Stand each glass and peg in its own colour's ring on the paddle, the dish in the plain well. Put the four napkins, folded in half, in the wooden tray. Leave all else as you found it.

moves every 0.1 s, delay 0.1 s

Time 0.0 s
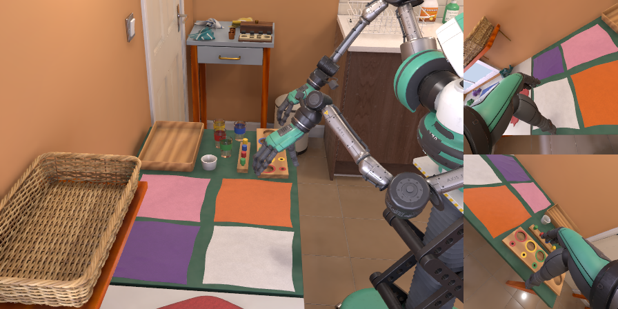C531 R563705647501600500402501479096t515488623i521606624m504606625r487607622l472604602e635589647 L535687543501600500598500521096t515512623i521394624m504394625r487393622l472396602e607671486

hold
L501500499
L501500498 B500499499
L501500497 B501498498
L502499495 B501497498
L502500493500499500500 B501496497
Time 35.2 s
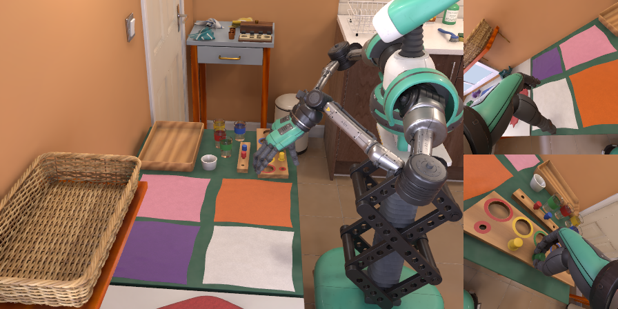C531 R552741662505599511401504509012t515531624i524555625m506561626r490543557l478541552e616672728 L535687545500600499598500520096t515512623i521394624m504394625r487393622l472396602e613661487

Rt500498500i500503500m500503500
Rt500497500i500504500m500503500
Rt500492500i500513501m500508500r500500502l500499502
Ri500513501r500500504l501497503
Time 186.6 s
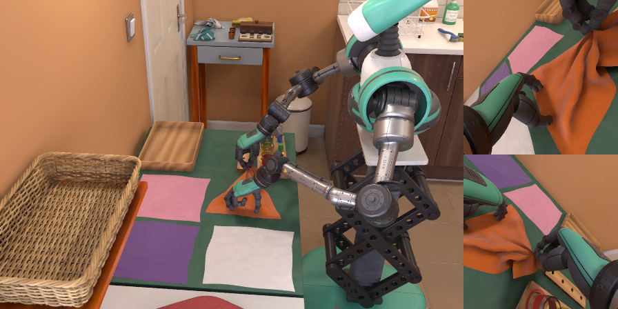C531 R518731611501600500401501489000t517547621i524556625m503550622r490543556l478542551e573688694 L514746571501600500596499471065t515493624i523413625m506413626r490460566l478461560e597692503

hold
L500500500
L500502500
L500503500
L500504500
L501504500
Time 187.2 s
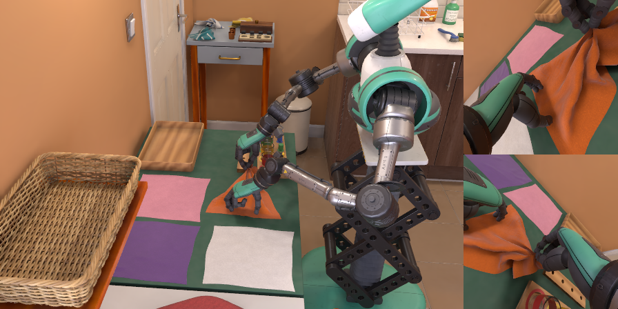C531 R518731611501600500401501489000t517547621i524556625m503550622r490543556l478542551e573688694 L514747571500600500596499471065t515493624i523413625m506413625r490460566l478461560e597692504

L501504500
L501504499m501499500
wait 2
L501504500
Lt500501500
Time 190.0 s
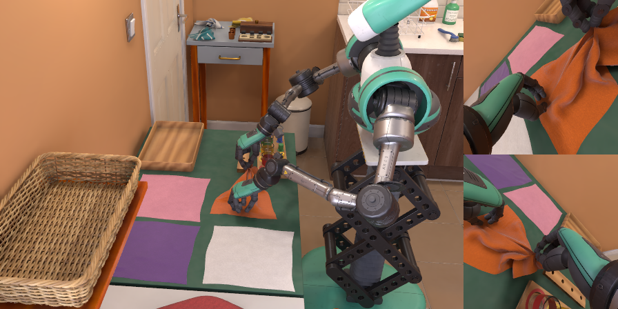C531 R518731611501600500401501489000t517547621i524556625m503550622r490543556l478542551e573688694 L514747571499600500596501471009t516463622i523439624m506438624r490458558l478459553e598692504

Lt499504501r500501503l501501503
hold
Lt500497499i500503499m500503499r500500502
L502505500t501485495i499508498m500508497r500500499
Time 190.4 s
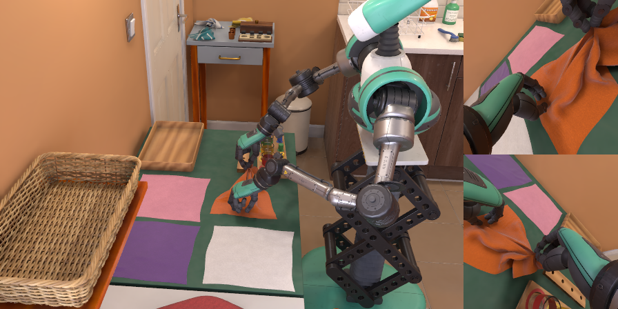C531 R518731612501600500401501489000t517547621i524556625m503550622r490543556l478542551e573688694 L514747571499600500596500471010t516464623i523439625m506438624r490459562l479461556e598692504

L502504500t503474488i498514495m499513494r500499497l500499498
Lt503475488i498515495m499512495r500500497
L502503500500500499500i498513495m500509496r500500497l500500498
Lt502487493i498514495r500499497l500499498
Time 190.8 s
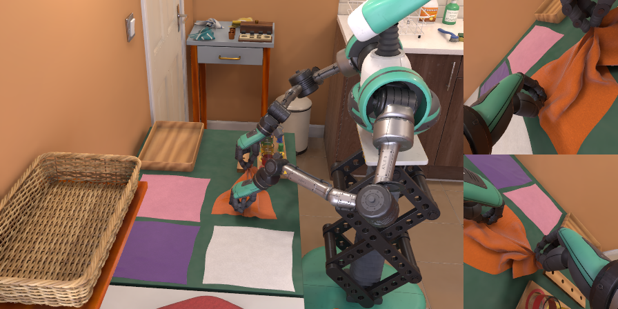C531 R518731612501600500401501489000t517547621i524556625m503550622r490543556l478542551e573688694 L514747571500600500596500471000t517448617i523443624m505448621r490459560l479460555e597692504

L500500500500500500500t498516507i500495502m501494505r500501506l500501505
Lt498512507m500497505
Lt498509506m500498504
Lt499502503m500503501
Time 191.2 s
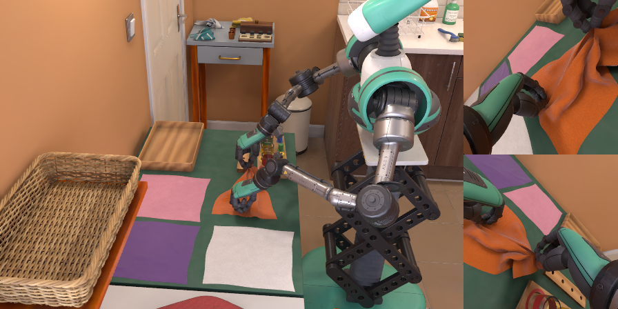C531 R518731611501600500401501489000t517547621i524556625m503550622r490543556l478542551e573688694 L514747571500600500596500471000t516457623i523441625m506446625r490460565l479461559e598692504

Lt499499501m500504500
Lt499497501m500505500
Lt499497500m500505500
Lt500495499i500502499m500502499
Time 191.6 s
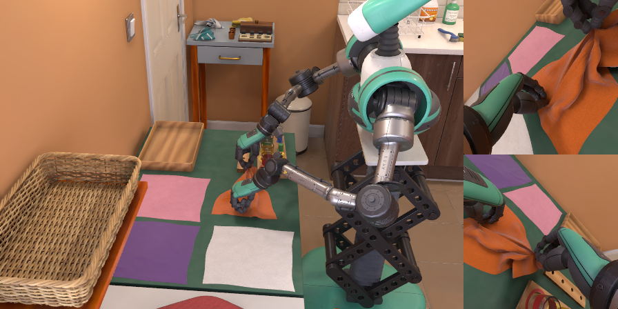C531 R518731612501600500401501489000t517547621i524556625m503550622r490543556l478542551e573688694 L513747571499600500596501471000t516456625i523438626m506449626r490460566l479461559e597692504

Lt501483493i499511497m499510495r500499499l500500499
Lt502470486i498517494m498516491r500500497l501500497
Lt503466482i497517494m498519489
L501501500r500500497
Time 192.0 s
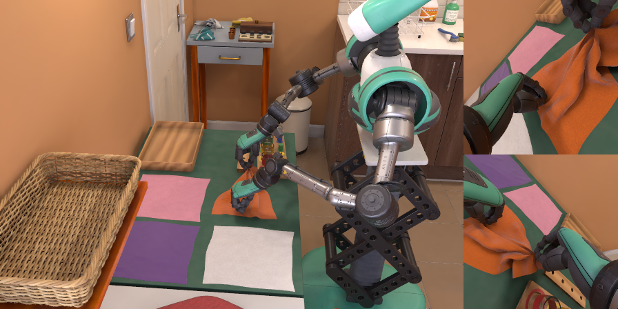C531 R518731611501600500401501489000t517547621i524556625m503550622r490543556l478542551e573688694 L514747571500600500596500471000t517450623i524443624m506455624r490460564l479461558e597692504

Lm499510494r500500497l501500498
Li497517493l500500498
Lr500500497l500500498
Lr500500497l500500498
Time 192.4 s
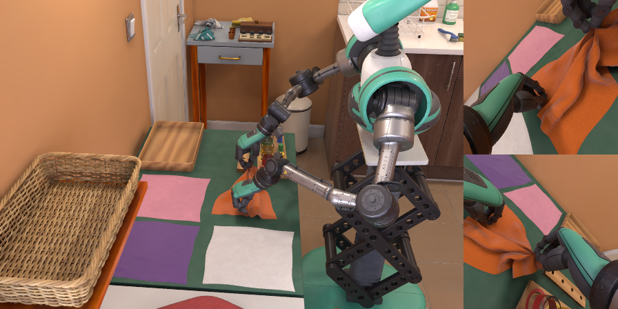C531 R518731611501600500401501489000t517547621i524556625m503550622r490543556l478542551e573688694 L514747571500600500596500471000t516446622i525443625m505460621r491460561l479461555e597692504

Lm499508495l500499498
Lt504474485r499499498l500499498
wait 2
L500501500500500499500t502485491i496509496m500501498r500500501
L500501500499500497500t500512501i498495500m501483504r500500502l500500503
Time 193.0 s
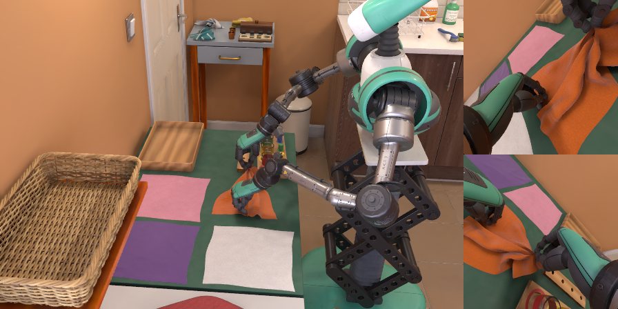C531 R518731611501600500401501489000t517547621i524556625m503550622r490543556l478542551e573688694 L514747571500600500596500471000t516444622i525445625m505460621r490459557l479460552e597692504

L500501500498500496500t500529503i500484501m502471505r500501506l500501503
L499501500498500496500t499538504i499483501m501466506l500501506
L499501500499500497500t498534504i499478501m501474506
Lt498520500i499479501m500484501r500500502l501500504
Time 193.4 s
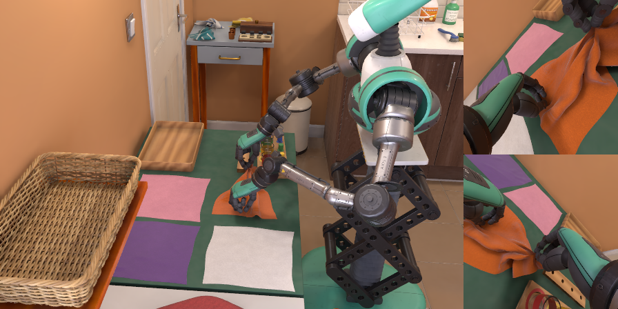C531 R518731611501600500401501489000t517547621i524556625m503550622r490543556l478542551e573688694 L514747571504600498596496471014t516466624i524437624m507437624r490460562l478461556e596693505

Lt499507499i499481500m500487501r500500502
Lt500502500i500484500m499488501
Lm499491501r500499502
Lt500499500
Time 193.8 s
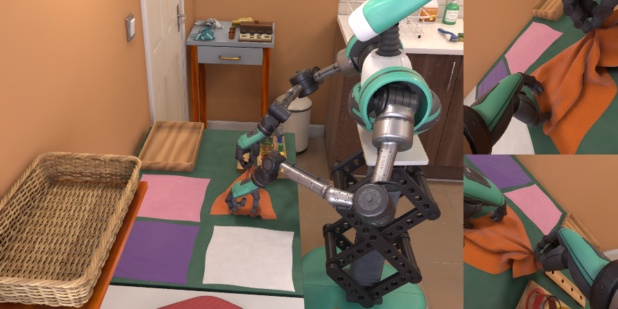C531 R518731611501600500401501489000t517547621i524556625m503550622r490543556l478542551e573688694 L514747571505600498596495471048t515484624i522420624m506424624r490460565l479461560e595692505

L498502500i501495501m500493501r500500501
Lt500498500i501494500
L499501500t500493499i501502500m500501500r500500499l500500499
Lt501486498i500507500m500507499r500500497l500500497
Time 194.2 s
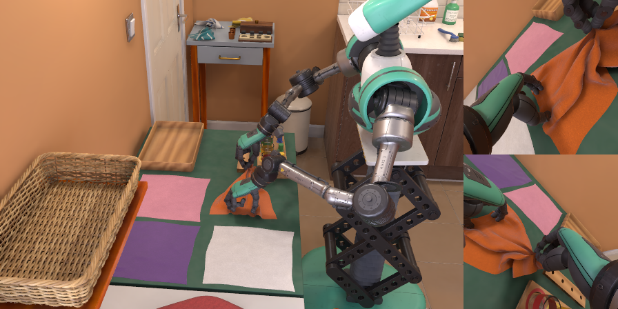C531 R518731611501600500401501489000t517547621i524556625m503550622r490543556l478542551e573688694 L514747571505600498596495471050t515483624i523417625m506420625r490460566l479461560e595693505

L499501500t501480496i500512500m500511499
Lt500507501i500506501m501501501r500500501l500500501
Ll500500502
Li500502500
